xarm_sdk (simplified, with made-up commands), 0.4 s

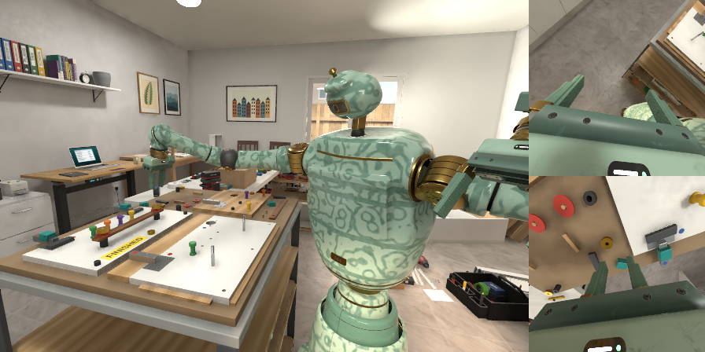R 541 -624 125, 9 -18 -98, 88 47 0, 35. L 369 372 254, 54 -22 -81, -38 -92 -1, 110. Base. Camera 798 458 376, -58 -79 -20, -81 59 2
right.set_servo_cartesian([541.5, -624.4, 124.7, -179.8, 11.4, 118.3])
right.set_gripper_position(268)
left.set_servo_cartesian([369.4, 371.8, 253.9, -179.5, -35.9, -22.7])
left.set_gripper_position(850)
base.move(0.0, 0.0, 0.0)

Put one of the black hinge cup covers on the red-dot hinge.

right.set_servo_cartesian([517.8, -711.2, 97.0, -179.7, 14.2, 116.2])
left.set_servo_cartesian([369.4, 371.9, 253.8, -179.5, -35.8, -22.7])
base.move(0.0, 0.1, 0.0)
